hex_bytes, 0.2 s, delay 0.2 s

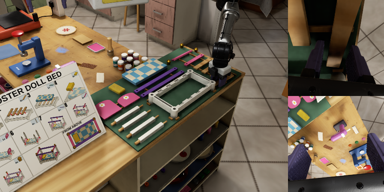R -315 341 900, 0 100 0, -94 0 -35, 94. L 365 788 1098, 10 99 7, 56 0 -83, 37. Base. Camera 817, 0 63 78, 100 -1 0

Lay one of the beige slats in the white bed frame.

800800800800800800000800800800800800800FFF800800800
